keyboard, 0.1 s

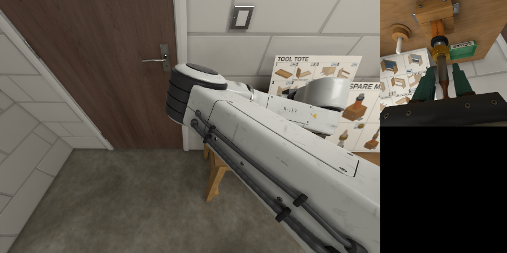R 340 383 423, 2 77 64, -100 0 3, 35. Base. Head -25 50. Camera 557, 0 77 64, 100 0 0

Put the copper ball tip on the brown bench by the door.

> d1 x35
